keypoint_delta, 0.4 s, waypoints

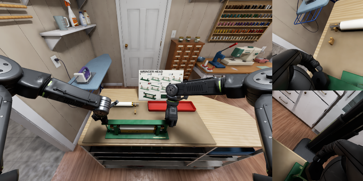R 211 502 306, 2 99 15, -10 15 -98, 38, tips 13 14 104, 20 65 106, 5 64 105, -8 36 47, -18 35 43. L -199 502 311, 12 99 -10, 81 -16 -56, 38, tips 12 -13 104, 21 -64 105, 5 -65 105, -8 -35 48, -18 -35 43. Base. Camera 669, 0 65 76, 100 0 0

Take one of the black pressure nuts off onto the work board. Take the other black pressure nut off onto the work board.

R485499510578500450479501511t500499500i500501500m500500500r500498507l500498503 L516499506417501458518502516t499501500i499498500m500499500r500501507l501501505 B501499500
